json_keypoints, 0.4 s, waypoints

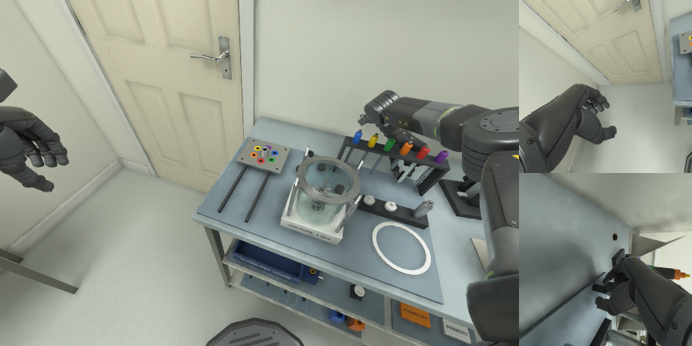R 454 -564 835, -63 10 -77, -5 -100 -8, 17, tips 15 24 124, 15 69 125, 6 44 74, -10 40 66, -22 40 59. L 414 247 1057, 0 0 -100, -100 -9 0, 39, tips 15 -20 125, 21 -74 126, 4 -74 125, -12 -75 122, -27 -77 109. Base. Head -13 41. Camera 133 -19 1300, 65 -16 -74, -22 -98 3
{"right": {"points": [529.5, -576.2, 927.1, 454.9, -546.1, 836.2, 452.9, -582.9, 833.1], "thumb": [14.8, 24.4, 124.4], "index": [15.4, 69.3, 125.4], "middle": [6.1, 43.5, 73.9], "ring": [-9.7, 40.5, 65.8], "little": [-21.8, 39.6, 59.1]}, "left": {"points": [414.7, 246.5, 1177.0, 384.8, 243.9, 1057.1, 443.9, 249.1, 1057.0], "thumb": [14.9, -19.7, 124.6], "index": [20.9, -73.9, 125.7], "middle": [4.1, -74.1, 125.0], "ring": [-12.4, -75.0, 121.7], "little": [-27.3, -76.9, 109.3]}, "base": [0.0, 0.0, 0.000], "head": [-0.220, 0.721]}

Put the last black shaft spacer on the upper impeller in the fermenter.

{"right": {"points": [527.8, -576.1, 927.5, 453.5, -550.4, 835.6, 452.2, -580.0, 833.2], "thumb": [14.8, 29.2, 124.3], "index": [15.4, 64.2, 125.4], "middle": [6.2, 43.7, 73.0], "ring": [-9.7, 40.1, 65.3], "little": [-21.6, 39.6, 59.1]}, "left": {"points": [413.7, 246.6, 1177.3, 383.9, 244.2, 1057.3, 443.5, 248.8, 1057.4], "thumb": [15.2, -19.2, 124.3], "index": [20.9, -73.9, 125.3], "middle": [4.1, -74.4, 125.1], "ring": [-12.4, -75.3, 121.6], "little": [-27.3, -77.4, 109.3]}, "head": [-0.217, 0.721]}
